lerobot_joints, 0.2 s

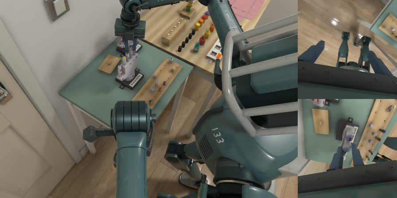R joints 124 57 -117 97 -72 90 116, 463 -316 202, 1 0 -100, -98 -18 -1, 22. L joints 135 45 -98 118 -51 97 -107, 316 156 311, 0 0 -100, 0 -100 0, 110. Torso joints 314. Base. Camera 259 336 877, 9 -53 -84, -97 -25 5
{"right_j1.pos": 123.7, "right_j2.pos": 56.6, "right_j3.pos": -116.8, "right_j4.pos": 97.3, "right_j5.pos": -72.4, "right_j6.pos": 89.8, "right_j7.pos": 116.0, "right_grip.pos": 20, "left_j1.pos": 135.0, "left_j2.pos": 45.3, "left_j3.pos": -97.7, "left_j4.pos": 118.3, "left_j5.pos": -50.7, "left_j6.pos": 96.7, "left_j7.pos": -106.7, "left_grip.pos": 100, "t1.pos": 313.6, "forward.pos": 0.0, "left.pos": 0.0, "turn_left.pos": 0.0}

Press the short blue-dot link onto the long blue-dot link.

{"right_j1.pos": 123.7, "right_j2.pos": 56.6, "right_j3.pos": -116.9, "right_j4.pos": 97.3, "right_j5.pos": -72.4, "right_j6.pos": 89.9, "right_j7.pos": 116.0, "right_grip.pos": 27, "left_j1.pos": 134.9, "left_j2.pos": 45.3, "left_j3.pos": -97.7, "left_j4.pos": 118.4, "left_j5.pos": -50.8, "left_j6.pos": 96.7, "left_j7.pos": -106.6, "left_grip.pos": 100, "t1.pos": 313.5, "forward.pos": -0.1, "left.pos": 0.0, "turn_left.pos": 0.0}
